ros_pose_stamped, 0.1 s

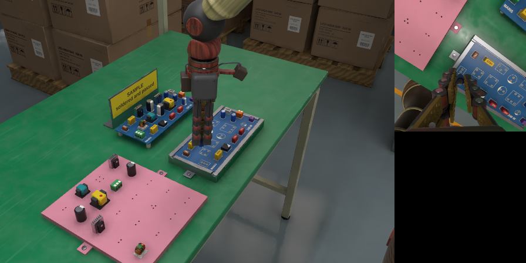R 639 136 115, 0 1 -100, 74 -68 0, 12. Camera 169 679 659, 53 -60 -60, -74 -67 1
pose: {position: {x: 0.6387, y: 0.1358, z: 0.1148}, orientation: {x: -0.916, y: -0.402, z: -0.002, w: 0.003}}
gripper: {position: 0.0123}

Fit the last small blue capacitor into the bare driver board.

pose: {position: {x: 0.6455, y: 0.0723, z: 0.1140}, orientation: {x: -0.951, y: -0.311, z: 0.002, w: -0.001}}
gripper: {position: 0.0090}
